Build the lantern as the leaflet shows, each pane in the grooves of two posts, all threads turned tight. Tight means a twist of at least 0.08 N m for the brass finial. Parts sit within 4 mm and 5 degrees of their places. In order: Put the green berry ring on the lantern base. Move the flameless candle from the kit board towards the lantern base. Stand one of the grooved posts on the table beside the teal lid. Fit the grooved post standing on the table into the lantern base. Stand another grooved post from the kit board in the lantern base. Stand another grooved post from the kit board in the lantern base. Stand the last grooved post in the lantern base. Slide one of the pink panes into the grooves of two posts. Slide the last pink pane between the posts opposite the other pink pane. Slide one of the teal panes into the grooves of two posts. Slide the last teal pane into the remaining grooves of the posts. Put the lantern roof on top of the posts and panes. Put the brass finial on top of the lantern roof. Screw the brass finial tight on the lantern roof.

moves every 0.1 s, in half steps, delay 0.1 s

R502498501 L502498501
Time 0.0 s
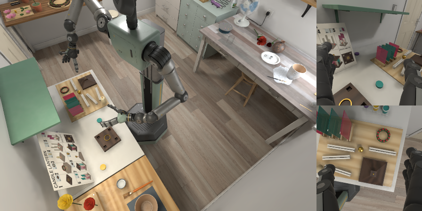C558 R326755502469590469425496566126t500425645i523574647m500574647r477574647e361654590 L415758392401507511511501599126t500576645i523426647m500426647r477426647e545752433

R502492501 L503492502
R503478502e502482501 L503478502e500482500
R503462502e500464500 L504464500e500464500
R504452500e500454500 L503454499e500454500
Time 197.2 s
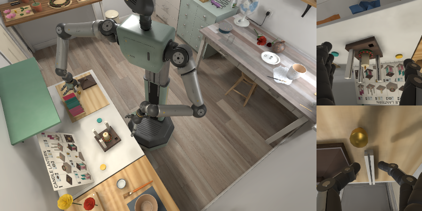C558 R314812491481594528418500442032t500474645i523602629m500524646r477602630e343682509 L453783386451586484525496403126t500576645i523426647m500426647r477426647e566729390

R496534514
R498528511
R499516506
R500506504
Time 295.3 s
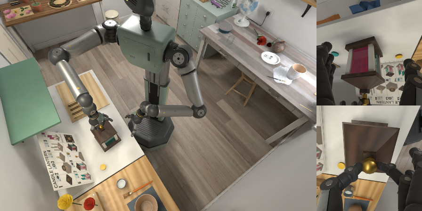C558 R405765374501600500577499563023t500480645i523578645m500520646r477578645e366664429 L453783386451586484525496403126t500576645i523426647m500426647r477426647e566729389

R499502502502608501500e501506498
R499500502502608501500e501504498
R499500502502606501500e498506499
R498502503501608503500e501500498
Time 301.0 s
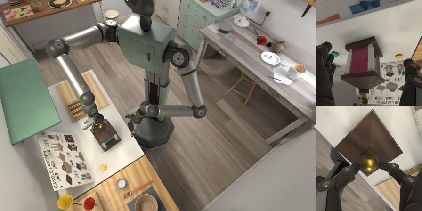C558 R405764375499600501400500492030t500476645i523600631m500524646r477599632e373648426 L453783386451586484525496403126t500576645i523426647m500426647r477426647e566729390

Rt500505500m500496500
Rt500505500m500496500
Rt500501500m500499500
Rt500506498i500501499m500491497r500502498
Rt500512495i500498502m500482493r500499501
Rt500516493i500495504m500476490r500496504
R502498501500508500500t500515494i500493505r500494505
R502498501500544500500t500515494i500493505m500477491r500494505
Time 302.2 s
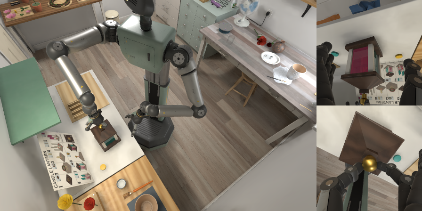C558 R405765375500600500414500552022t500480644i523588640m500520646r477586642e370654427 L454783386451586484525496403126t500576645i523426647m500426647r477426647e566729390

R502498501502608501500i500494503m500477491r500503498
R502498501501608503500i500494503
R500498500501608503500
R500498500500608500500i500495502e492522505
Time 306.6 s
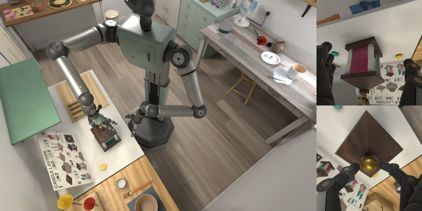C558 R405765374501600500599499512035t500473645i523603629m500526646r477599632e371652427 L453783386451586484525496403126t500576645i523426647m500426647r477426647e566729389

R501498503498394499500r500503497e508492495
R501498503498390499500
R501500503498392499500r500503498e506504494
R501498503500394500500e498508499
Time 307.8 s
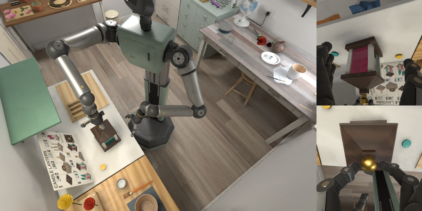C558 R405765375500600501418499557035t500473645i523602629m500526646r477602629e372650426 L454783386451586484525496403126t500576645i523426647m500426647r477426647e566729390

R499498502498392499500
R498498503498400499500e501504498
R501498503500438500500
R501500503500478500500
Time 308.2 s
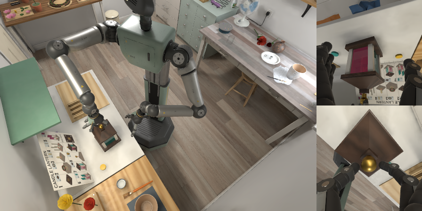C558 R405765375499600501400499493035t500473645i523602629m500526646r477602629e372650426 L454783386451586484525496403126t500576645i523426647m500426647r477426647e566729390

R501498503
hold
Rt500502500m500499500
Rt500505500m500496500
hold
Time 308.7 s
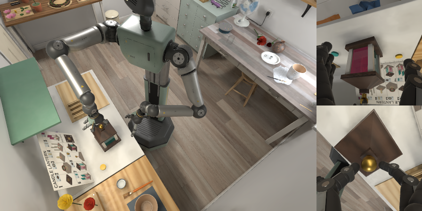C558 R405765375499600500400499492033t500474645i523602629m500525646r477602629e372650426 L454783386451586484525496403126t500576645i523426647m500426647r477426647e566729390

Rt500505500m500496500
Rt500505500m500496500
Rt500505500m500496500
Rt500502499m500497499
Rt500508497i500496503m500487496r500496503
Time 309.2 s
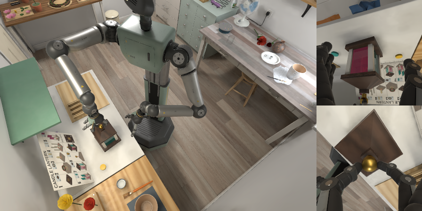C558 R405765375499600500400499492025t500478645i523602629m500521647r477602629e372650426 L454783386451586484525496403126t500576645i523426647m500426647r477426647e566729390

Rt500513495i500494505m500479492r500494505
Rt500515494i500494505m500476490r500494505
R501498503500508500500t500516494i500494505m500476490r500494505
R501498503500546500500i500494505r500494505
R500498500500584500500i500493505r500493505
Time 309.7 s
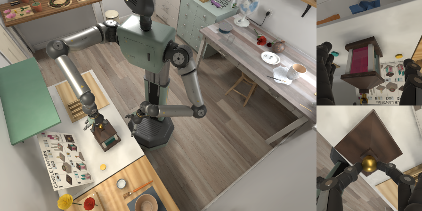C558 R405765375499600501400499506023t500479645i523595636m500519646r477595636e371651426 L454783386451586484525496403126t500576645i523426647m500426647r477426647e566729390

R500498500500602500500i500493504r500493504
R501498503502608501500i500493504r500493504
R501498503502608501500i500493504r500493504
R500498500501608503500i500493504r500493504
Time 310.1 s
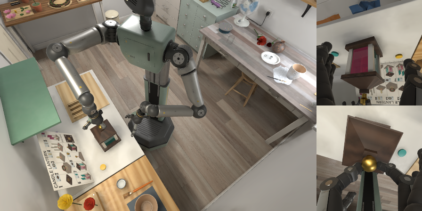C558 R405765375500600501426499568023t500479645i523587640m500519646r477587640e369658428 L453783386451586484525496403126t500576645i523426647m500426647r477426647e566729390

R500498500501608503500i500493504r500493504
R502498501500606500500i500494503
R501498503500610500500e494524506
R499498502502606501500e500514500
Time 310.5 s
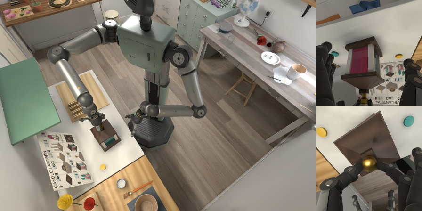C558 R405765374501600501498499600023t500479645i523580644m500520646r477580644e366663429 L454783386451586484525496403126t500576645i523426647m500426647r477426647e566729389

R499498502502608501500e501500498
R500498500502608501500
R501498503502606501500e504498498
R501498503501608503500
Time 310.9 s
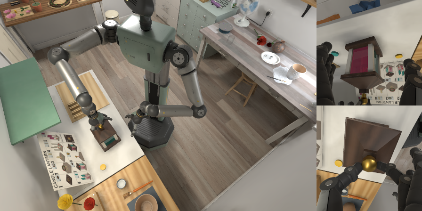C558 R405765374501600500571499571023t500479644i523579645m500520646r477580645e366664429 L453783386451586484525496403126t500576645i523426647m500426647r477426647e566729390

R499498502501608503500e501502498
R499500502500608500500e500502500
R498498503500608500500e499500502
R500498504502608501500e498498499
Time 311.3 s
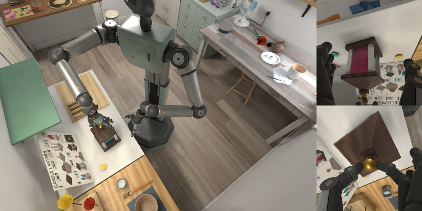C558 R405765374500600500600500497023t500479644i523579645m500520646r477580645e366664430 L453783386451586484525496403126t500576645i523426647m500426647r477426647e566729390

R500498504502608501500
R501498503502610501500e502496497
R501498503500606500500
R501498503499608502500e501496498
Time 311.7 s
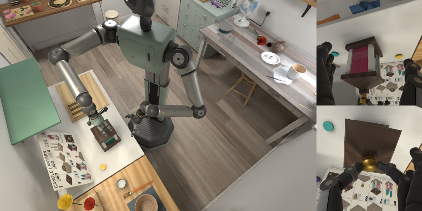C558 R404765374500600500567500426023t500479644i523579645m500520646r477580645e366664430 L453783386451586484525496403126t500576645i523426647m500426647r477426647e566729390

R500500504502608501500e502498497
R500498504502602501500
R501498503500564500500
R499498502500524500500
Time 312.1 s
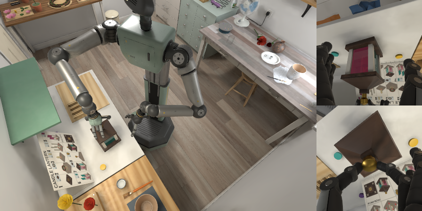C558 R405765375500600500499500400023t500479644i523579645m500520646r477580645e366666430 L454783386451586484525496403126t500576645i523426647m500426647r477426647e566729390

R501498503
hold
hold
hold
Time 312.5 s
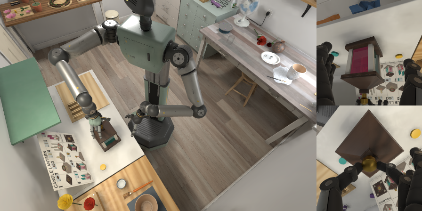C558 R405765375500600500495500400023t500479644i523579645m500520646r477580645e366666430 L454783386451586484525496403126t500576645i523426647m500426647r477426647e566729390

Rt500508497m500488496
Rt500499500m500499500
Rm500501500
hold
Rt500499500m500501500
hold
Rt500496500m500504500
Rt500496500
Ri500503499r500503499
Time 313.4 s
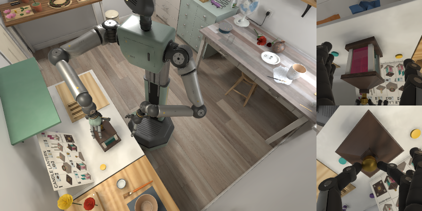C558 R405765375500600500495500400030t500476645i523579645m500523647r477580645e366666430 L453783386451586484525496403126t500576645i523426647m500426647r477426647e566729390

Ri500513493r500513493
R501498503500476500500i500514492r500517489
R501498503500434500500t500499500i500513491r500514490e503482495
R502498501498402499500i500512491
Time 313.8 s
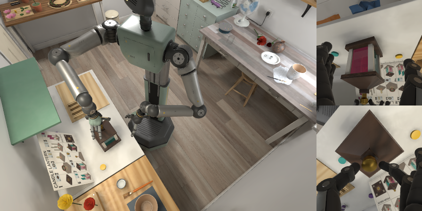C558 R405765375500600500509500400035t500473645i523590639m500526647r477592638e366664430 L453783386451586484525496403126t500576645i523426647m500426647r477426647e566729390

R500498500498392499500i500510492r500506495
R501498503498394499500e512474491
R502498501498394499500i500504497
R502498501498392499500
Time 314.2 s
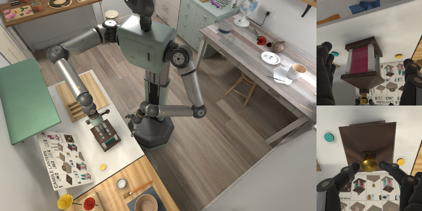C558 R405765374500600499577499436035t500473645i523601630m500526647r477595636e368658428 L453783386451586484525496403126t500576645i523426647m500426647r477426647e566729390

R501500503500392500500i500501499r500504497e515476491
R501498503500390500500
R502498504499394497500r500504497
R502498504499394497500r500504496e517472492
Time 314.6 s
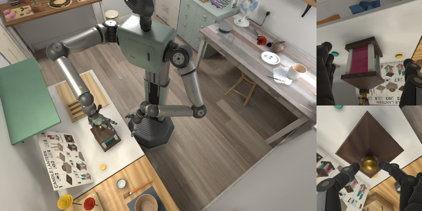C558 R405765374500600500599500512035t500473645i523602629m500526647r477597634e370653427 L454783386451586484525496403126t500576645i523426647m500426647r477426647e566729390

R501498503498392499500r500504496e515484491
R501498503498392499500
R501500503498394499500e501502498
R501498503498392499500
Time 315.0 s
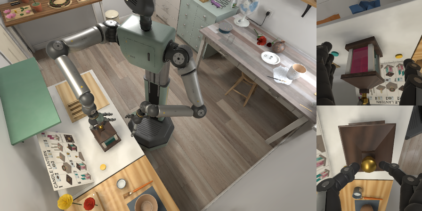C558 R405765374501600500560499580035t500473645i523602629m500526647r477598633e372650426 L453783386451586484525496403126t500576645i523426647m500426647r477426647e566729390

R500500504498392499500e501506498
R502498504498392499500
R501500505498392499500e501504498
R501496503498394499500e498508499
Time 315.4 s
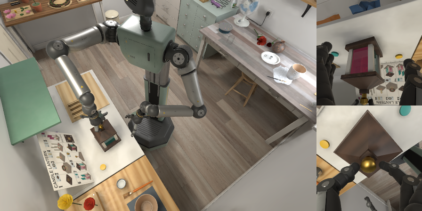C558 R405765375500600500484500599035t500473645i523602629m500526647r477598634e372650426 L453783386451586484525496403126t500576645i523426647m500426647r477426647e566729390

R498498503500392500500e498508499
R499498502498394499500
R501500503499392497500e504498498
R501498503498392499500e501504498
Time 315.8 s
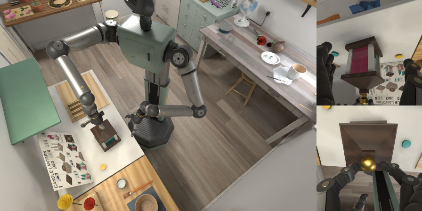C558 R405765375500600501413500548035t500473645i523602629m500526647r477598634e373650426 L454783386451586484525496403126t500576645i523426647m500426647r477426647e566729390

R498500503498392499500e501504498
R498498503500416500500
R500498504500460500500
R501498503
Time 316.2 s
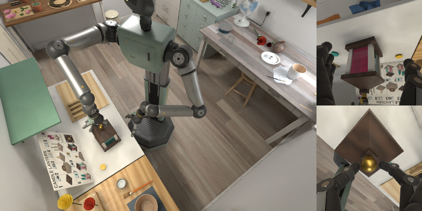C558 R405765375499600501400499493035t500473645i523602629m500526647r477598634e373649426 L453783386451586484525496403126t500576645i523426647m500426647r477426647e566729390

hold
R499498502500500500500
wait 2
R501498503t500503500m500497500r500505496
Rt500505500m500495500
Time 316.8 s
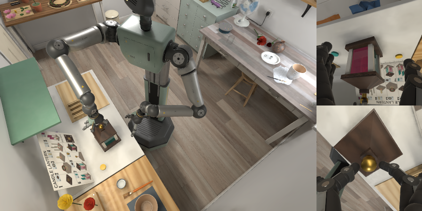C558 R405765375499600501400499492035t500473645i523602629m500525647r477598633e373649426 L454783386451586484525496403126t500576645i523426647m500426647r477426647e566729390

hold
Rt500505500m500495500r500503497
Rt500505500m500495500
Rt500501500m500499500
Rt500509497i500498502m500485495r500501499
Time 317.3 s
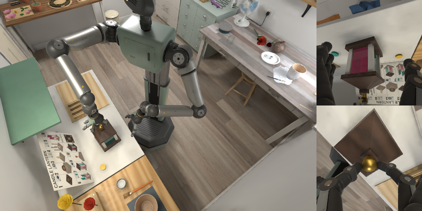C558 R405765375499600501400499492026t500478645i523602629m500521647r477600632e373649426 L454783386451586484525496403126t500576645i523426647m500426647r477426647e566729390

Rt500518492i500495504m500472486r500498501
Rt500526488i500494505m500462479r500495504
Ri500494505m500464480r500494505
R501498503500526500500i500494505m500464480r500495503
R502498501500570500500i500493505r500497502
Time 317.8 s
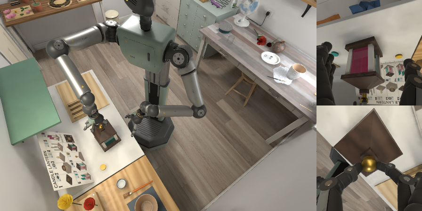C558 R405765375499600501400499494021t500480644i523596634m500519646r477593638e373650426 L453783386451586484525496403126t500576645i523426647m500426647r477426647e566729390

R502498501500600500500i500493505r500498502
R501498503502610501500i500493504r500495503
R501498503501612503500i500493504r500496502
R502498501501612503500i500493504r500499501
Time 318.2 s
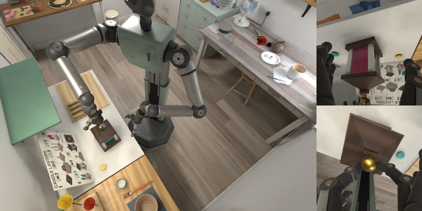C558 R405765375500600501422499562021t500480644i523588640m500519646r477587641e369656427 L453783386451586484525496403126t500576645i523426647m500426647r477426647e566729390

R500498500500612500500i500493504
R499498502500610500500i500493504
R499498502502610501500e493522503
R500498500502612501500
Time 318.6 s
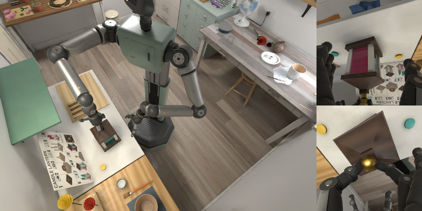C558 R405765374501600500493500600021t500480644i523580644m500519646r477587641e367662429 L453783386451586484525496403126t500576645i523426647m500426647r477426647e566729390

R500498500501614503500e500516500
R501498503501610503500e501504498
R501496503502610501500
R499498502502612501500e502496497
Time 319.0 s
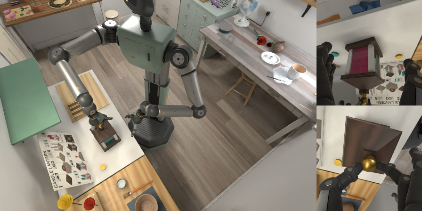C558 R405765374500600500569500572021t500480644i523579645m500519646r477587641e366665429 L453783386451586484525496403126t500576645i523426647m500426647r477426647e566729390

R498500503502612501500
R499496502500612500500e502498501
R500498504500612500500e500502500 Le498500499
R499498502501610503500e502500497
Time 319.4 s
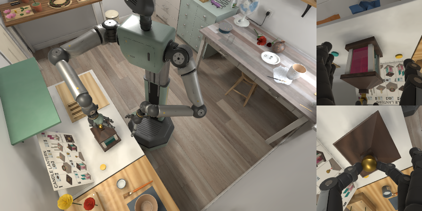C558 R405765374501600500600499496021t500480644i523578645m500519646r477587641e366664430 L453783386451586484525496403126t500576645i523426647m500426647r477426647e566729390

R501498503502612501500e504504498
R501496503502614501500e499498497
R500498504500614500500e500494500
R500498504500612500500
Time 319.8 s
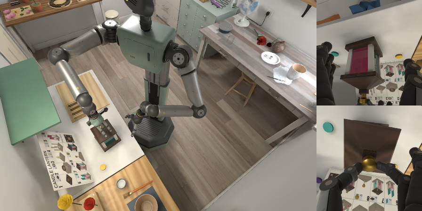C558 R404765374500600500565500424021t500480644i523578645m500519646r477587641e366664430 L453783386451586484525496403126t500576645i523426647m500426647r477426647e566729390

R500498504502588501500e501508498
R501498503502544501500
hold
hold
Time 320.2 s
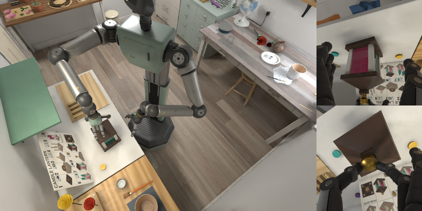C558 R404765374500600500519500402021t500480644i523578645m500518646r477587641e366665430 L453783386451586484525496403126t500576645i523426647m500426647r477426647e566729390

hold
hold
R501498503500518500500
R501498503500534500500
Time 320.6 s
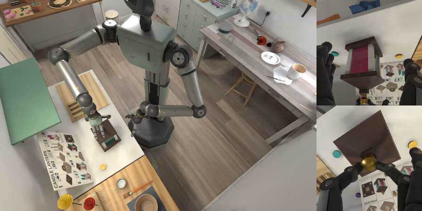C558 R404765374500600500515500401021t500480644i523578645m500518645r477587641e366665430 L453783386451586484525496403126t500576645i523426647m500426647r477426647e566729390

R501498503500524500500
R502498504500510500500
hold
hold
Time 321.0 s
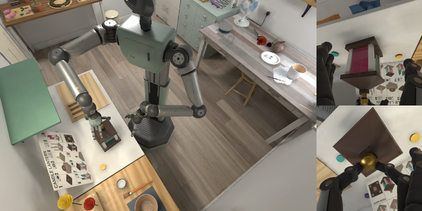C558 R404765375500600500504500400019t500480644i523578645m500517645r477587641e365666430 L453783386451586484525496403126t500576645i523426647m500426647r477426647e566729390

R501498503500518500500t500524489m500466482e506480494
R501498503500532500500
R502498501500524500500
R503500502t500520491m500476486
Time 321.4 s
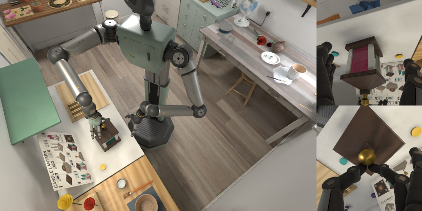C558 R404765375500600500489500401000t500490641i523578645m500501639r477587641e366664430 L454783386451586484525496403126t500576645i523426647m500426647r477426647e566729390

R501498503500502500500t500517492m500480489
Rt500493504i500524484m500512507r500515488
Rt500496504m500508507
Rt500498503m500506505
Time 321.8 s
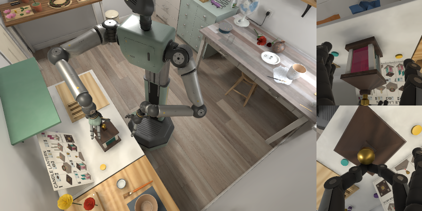C558 R404765375500600500488500401002t500488643i523595636m500507644r477595636e366664430 L453783386451586484525496403126t500576645i523426647m500426647r477426647e566729390

Rt500501502m500500503r500508493
Rt500503501m500497501
Rt500504500m500496500
Rt500505500m500496500
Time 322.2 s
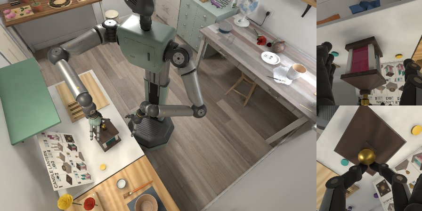C558 R404765375500600500488500401000t500489645i523602630m500507647r477599632e366664430 L453783386451586484525496403126t500576645i523426647m500426647r477426647e566729390

Rt500505500
Rt500503498m500494497r500503498
Rt500498499m500500498
Rt500488500m500512500r500503497
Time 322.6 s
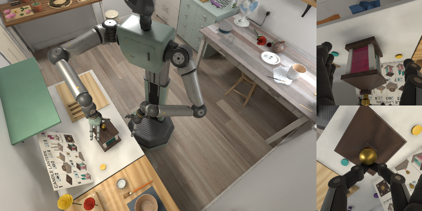C558 R404765375500600500488500401000t500490645i523602630m500506646r477601631e366664430 L453783386451586484525496403126t500576645i523426647m500426647r477426647e566729390

Rt500481500m500521500
Rt500482500m500521500
Rm500514500
hold
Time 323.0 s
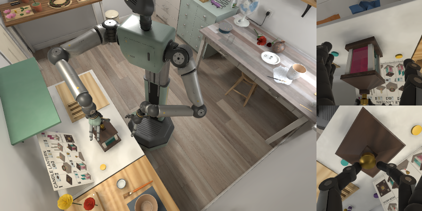C558 R404765375500600500488500401037t500472645i523602630m500527646r477603629e366664430 L454783386451586484525496403126t500576645i523426647m500426647r477426647e566729390

hold
hold
hold
hold
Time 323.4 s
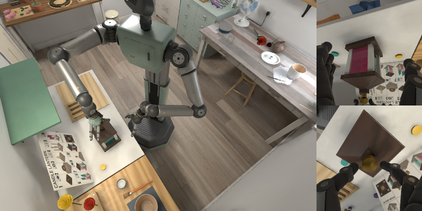C558 R404765375500600500488500401040t500471645i523602630m500528647r477603629e366664430 L453783386451586484525496403126t500576645i523426647m500426647r477426647e566729390

R503498502500474500500
R506498501500446500500
R506498501498436499500
R505498503498438499500
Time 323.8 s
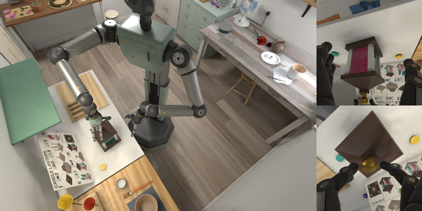C558 R405765374500600500520500402040t500470645i523602629m500528647r477603629e367663429 L454783386451586484525496403126t500576645i523426647m500426647r477426647e566729390

R502498504500462500500e509490494
hold
hold
hold
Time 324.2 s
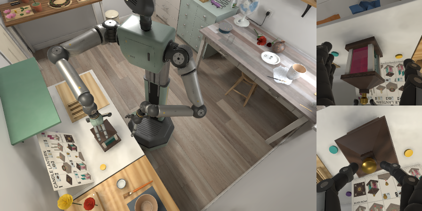C558 R406765374500600500536500407040t500470645i523602629m500528647r477603629e367661428 L454783386451586484525496403126t500576645i523426647m500426647r477426647e566729390

Rt500503500m500497500
Rt500505500m500495500
hold
Rt500505500m500495500
Rt500505500m500495500
